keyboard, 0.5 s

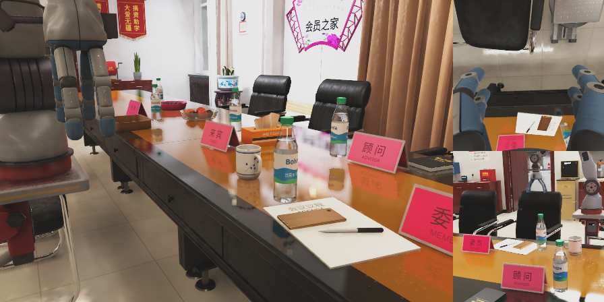R -192 75 487, -1 100 0, -47 0 88, 126, tips 18 -72 147, 18 71 147, -18 71 147, -18 -71 147. Camera 373, 0 24 97, 100 1 0

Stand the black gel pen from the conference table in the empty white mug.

> d85 f54 w54 e6 j1 x33 thumb 0 12 0 index 0 -17 0 middle 0 -17 0 ring 0 17 0
